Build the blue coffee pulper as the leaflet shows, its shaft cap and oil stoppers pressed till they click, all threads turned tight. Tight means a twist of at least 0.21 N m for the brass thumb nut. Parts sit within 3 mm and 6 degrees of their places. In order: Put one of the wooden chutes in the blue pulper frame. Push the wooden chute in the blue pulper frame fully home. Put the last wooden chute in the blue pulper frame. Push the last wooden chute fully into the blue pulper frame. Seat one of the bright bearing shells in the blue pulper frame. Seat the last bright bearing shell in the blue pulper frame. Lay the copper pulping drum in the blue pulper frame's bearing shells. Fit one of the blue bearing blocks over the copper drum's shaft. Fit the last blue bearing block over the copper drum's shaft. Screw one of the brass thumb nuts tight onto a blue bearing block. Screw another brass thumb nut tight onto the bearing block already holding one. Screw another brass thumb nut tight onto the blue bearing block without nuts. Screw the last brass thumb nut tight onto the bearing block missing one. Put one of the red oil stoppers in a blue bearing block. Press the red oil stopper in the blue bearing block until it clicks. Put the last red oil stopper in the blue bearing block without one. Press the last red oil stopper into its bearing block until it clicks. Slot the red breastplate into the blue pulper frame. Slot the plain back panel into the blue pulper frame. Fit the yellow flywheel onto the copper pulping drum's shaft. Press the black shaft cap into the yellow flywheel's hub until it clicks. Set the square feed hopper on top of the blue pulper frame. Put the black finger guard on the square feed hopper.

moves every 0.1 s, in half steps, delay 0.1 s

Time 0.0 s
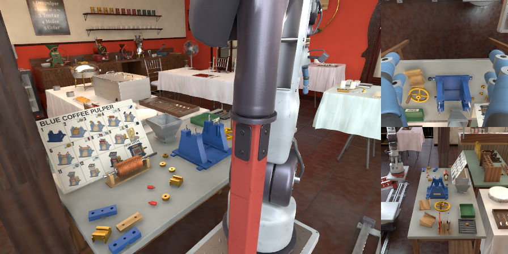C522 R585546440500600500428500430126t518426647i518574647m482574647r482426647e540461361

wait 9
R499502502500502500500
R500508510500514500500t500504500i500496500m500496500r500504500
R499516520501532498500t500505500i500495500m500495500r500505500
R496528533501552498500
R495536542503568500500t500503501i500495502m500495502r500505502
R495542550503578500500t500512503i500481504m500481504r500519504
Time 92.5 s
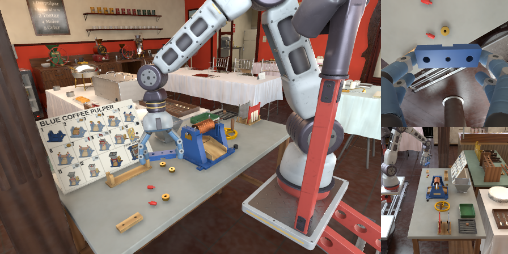C522 R474585415502599489598500519083t519456648i518555647m482558647r482442647e548470412

R560486620501534498500
R559492622501534498500
R559496622500534500500
R560498623502534501500
R560496623503534500500
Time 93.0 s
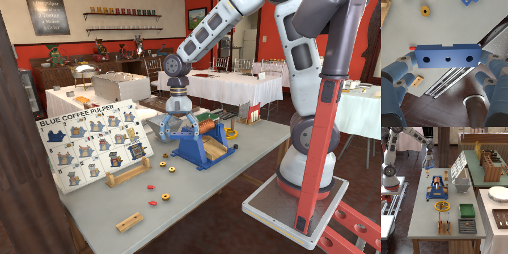C522 R488583445498599488599500488083t519456648i518555647m482558647r482442647e560466421

R560496620501534498500
R559496622500534500500
R560496623500534500500
R560496623500536500500
R559496622500536500500
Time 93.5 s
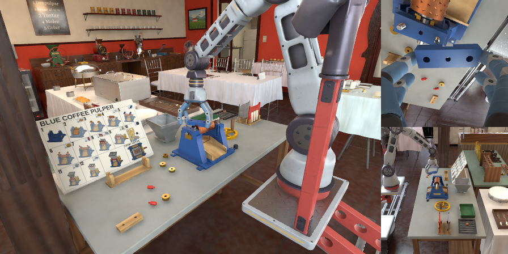C522 R503582476494599489591501459083t519456648i518555647m482558647r482442647e565466430

R559498622498534499500
R559496622498532499500
R555498616498532499500
R551498603500530500500
R533512573500522500500
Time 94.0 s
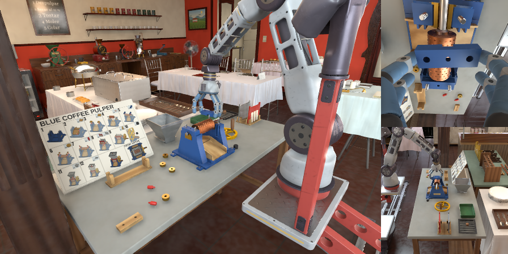C522 R517581505490599488576500434083t519456648i518555647m482558647r482442647e567470444

R520522542
R506520515501504498500
R502508504
hold
hold
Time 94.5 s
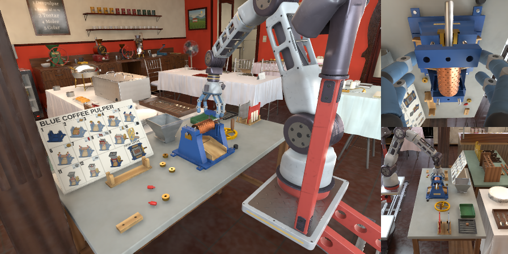C522 R521585513490599489570499429083t519456648i518555647m482558647r482442647e567473451

hold
R501498498501500498500
R504500495503498497500
R505500497
R503500497
R501502498
R500506500
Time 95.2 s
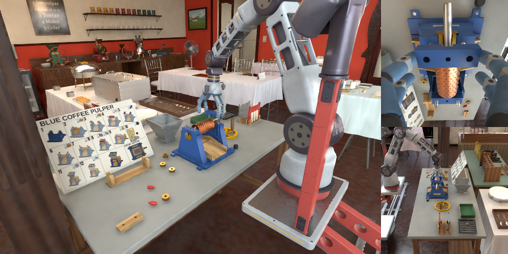C522 R522585513491599490571499429083t519456648i518555647m482558647r482442647e567472450

R500510500
R500512500
R500512500
R500512500
R500510500
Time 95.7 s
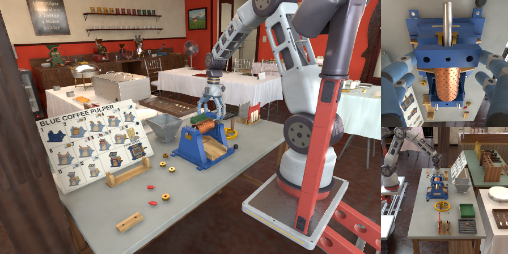C522 R522588513491599490571499429083t519456648i518555647m482558647r482442647e566473451

R500510500
R500510500
R500510500
R500510500
R500512500
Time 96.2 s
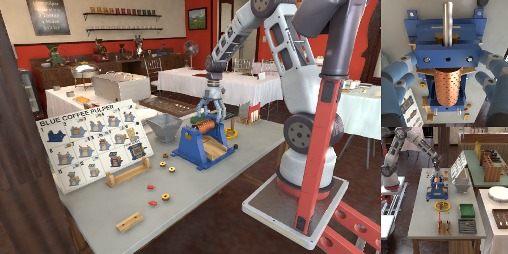C522 R522591513491599490571499429083t519456648i518555647m482558647r482442647e566474452

R500512500
R500510500
R502510501
R502510501
R500508500
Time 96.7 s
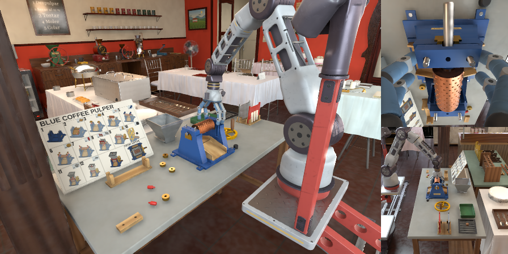C522 R522594513491599490571499429083t519456648i518555647m482558647r482442647e565475454

R500498500
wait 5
Rt500511499i500483501
R500502500t500505500i500492501
Rt500499500i500500501
Ri500501500m500501500r500499500
Rt500499500
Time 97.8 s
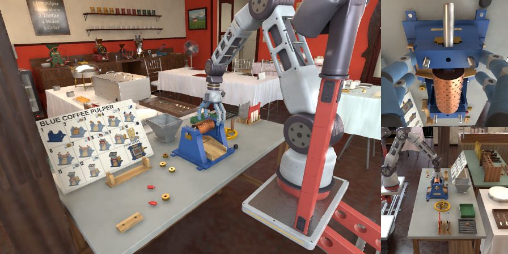C522 R522595513491599490571499429085t519455648i518556647m482558647r482442647e565475454

Rt500499500i500501500m500502500r500498500
R500500500498502499500t500498500i500501500m500503500r500497500
Rt500493500i500505500m500506500r500494500
R500500500500500500500t500486500i500507500m500507500r500493500
Rt500486500m500505500r500495500
Rt500490499i500503500m500501500r500498500
Rt500495499i500501500r500501500
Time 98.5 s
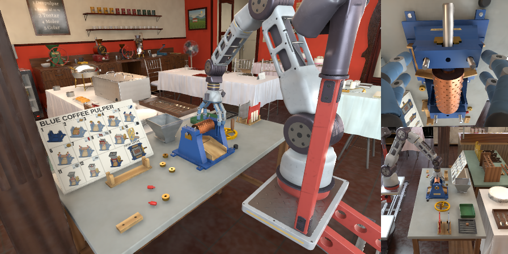C522 R522595513491599490570499429105t519442648i518563647m482566647r482434647e565475454

R498490499i500500499m500498500r500502500
R497474497500498500500t500498499m500498500
R492454494500492500500
R489440488501484498500
R486438486501480498500
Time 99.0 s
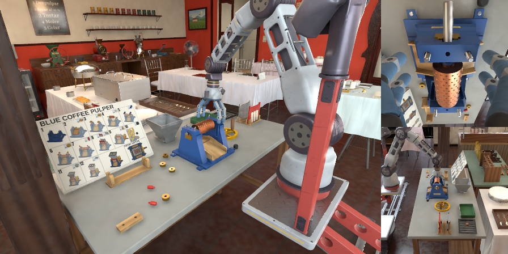C522 R521590512492599490572499431111t519436647i518564647m482564647r482436647e565474452

R487450484501480498500
R490470490500486500500
R495486493500492500500
hold
hold
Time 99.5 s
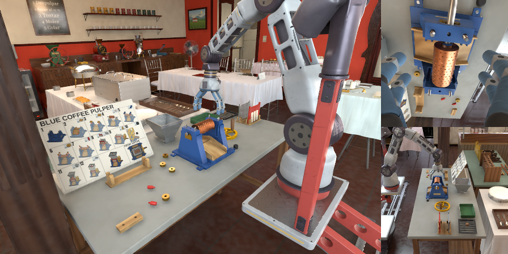C522 R519580509494599490581499441112t519436647i518564646m482564647r482436647e567471446

hold
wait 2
R484498485498490499500t500503500i500496500m500497500r500502500
R469496465500476497500t500507500i500493500m500494500r500506500
R445496440503462497500t500510500i500490500m500491500r500509500
R432498425501452498500t500510500i500489500m500489500r500511500
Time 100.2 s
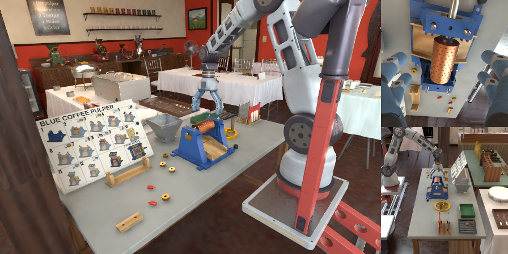C522 R516579506496599489585498447106t519439647i518561646m482561647r482438647e566471445

R419500412500444497500t500507500i500488500m500489500r500511500
R416500407498442496500t500505500i500488500m500489500r500511500
R413500401497440497500t500504500i500488500m500489500r500511500
R413502404495440496500t500506500i500488500m500489500r500511500
R413504404494438498500t500507500i500488500m500489500r500511500
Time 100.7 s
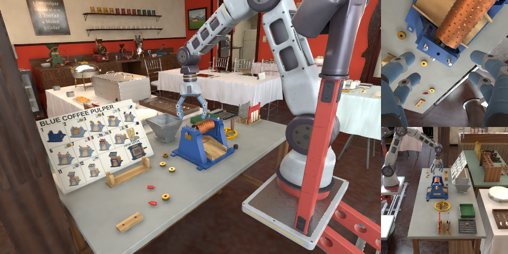C522 R497579484504599489600495491078t519450647i518544646m482546647r482454647e557471437

R416512407493436497500t500508500i500488500m500488500r500512500
R425536414491432498500t500509500i500489500m500488500r500512500
R436566430488428498500t500509500i500495500m500494500r500511500
R460598455487428497500t500510500i500495500m500495500r500505500
R479616478487432497500t500510500m500496500r500504500
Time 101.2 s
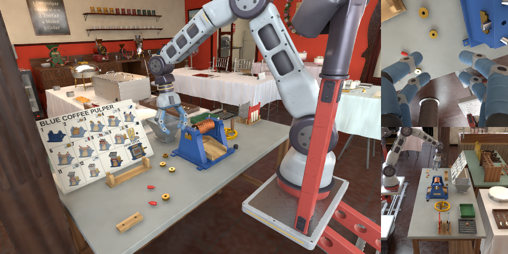C522 R479584464513599488591493542052t519461647i518529647m482531647r482468647e542476433

R493620492488442498500t500501500i500497500m500496499r500504499
R498608499487450500500t500506499i500489498m500487497r500512497
R500584500490462500500t500502500i500500501m500499500r500501500
R500560500493472499500i500498500m500498500r500502500
R501530498t500502500i500505501m500505501r500495501
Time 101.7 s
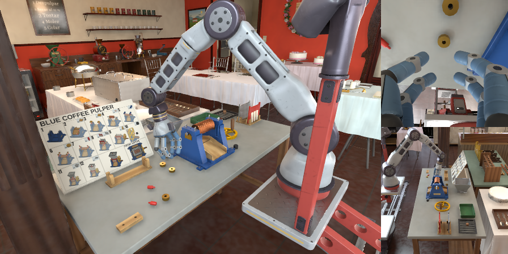C522 R475613459522597487555499584033t519472646i518521646m482521645r482479645e525489438

Rt500502500
hold
Rr500498500
R500500500
R500506500
R503518500
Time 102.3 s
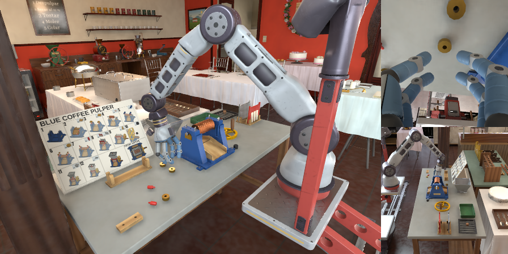C522 R475616459523596487550500587036t519474646i518526647m482525646r482474646e523491439

R507530498500500503500
R510534498
R508534496
R508536496
R508534496
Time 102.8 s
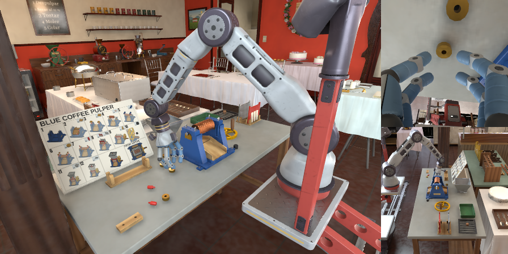C522 R477623459522597487550501587036t519474646i518526647m482526646r482474646e521493440

R508530496
R505522497
hold
hold
Rt500501500i500499500m500499500r500501500
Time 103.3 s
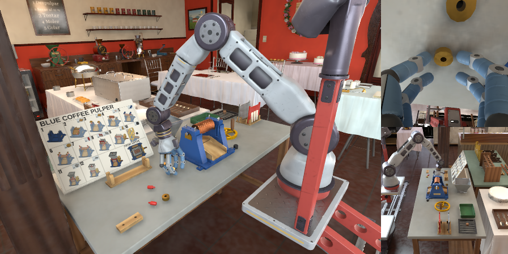C522 R478629458522597487550501587036t519474646i518526646m482526646r482474646e519496441

Rt500505500i500495500m500495500r500505500
Rt500508500m500492500r500508500
Rt500505500m500496500r500504500
Rt500505500i500495500m500496500r500505500
Rt500504500m500496500r500504500
Ri500496500
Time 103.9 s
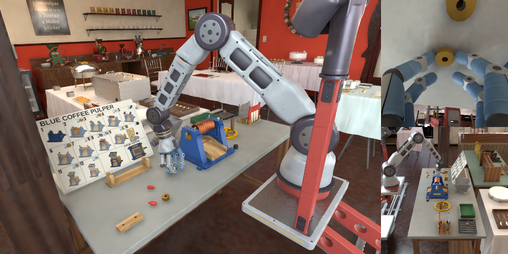C522 R478629458522597487550500587025t519480646i518522646m482520646r482480646e519496441

Rt500502499i500497499m500498499r500502499
Rt500506498i500490497m500493497r500507497
Rt500510496i500484495m500488495r500513495
Rt500511496i500483494m500487495r500513495
R500490500t500512495i500482494m500490496r500510496
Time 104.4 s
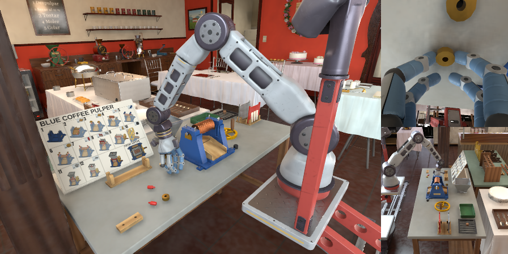C522 R478629458522597487550500587022t519483646i518520646m482512644r482488644e519496441

R500466500500496500500m500494498r500506498
R500446503496480505500t500511496i500485495m500497499r500503499
R502436510491456511500t500507498i500490497m500502501r500498501
R504442514487436516500t500505499i500492498m500504502r500496502
R506450515488426518500t500507498i500490497m500502501r500498501
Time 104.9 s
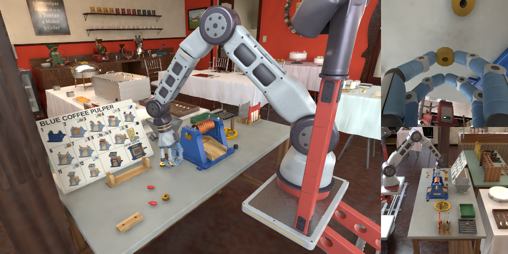C522 R478621458520597487537504593021t519483646i518520646m482507642r482493643e524490439

R505460517488422518500t500509497i500489497m500499500r500501500
R506464518488420518500i500487496m500497499r500503499
R506464515489418520500t500510497m500496499r500504499
R507462516489418520500r500503499
R506464518492420519500t500509497m500499500r500501500
